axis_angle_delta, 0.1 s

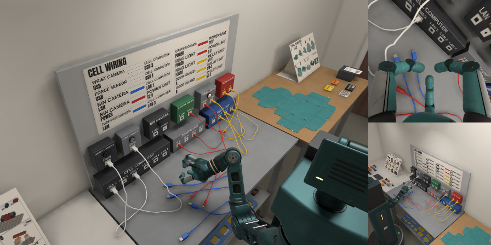R -53 -521 115, 10 -80 -59, -98 -20 10, 24, tips 0 -20 136, 17 10 137, -17 10 137. Base. Camera 512 5 976, -58 -54 -61, -69 72 1

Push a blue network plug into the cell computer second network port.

position: 0.2 -0.4 -0.9; rotation: 0.70 -0.70 -0.14 19.8; gripper: 2.4; thumb: 0.0 0.0 0.0; index: 0.0 0.0 0.0; middle: 0.0 0.0 0.0
base: 0.0 0.0 0.0
